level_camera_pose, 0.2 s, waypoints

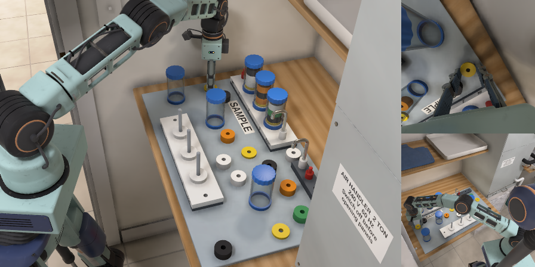R 40 953 1264, 0 100 0, 6 0 100, 43. Base. Camera 989, 0 68 73, 100 -1 0
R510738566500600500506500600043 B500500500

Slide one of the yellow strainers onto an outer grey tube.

R510736566500600500506500600039
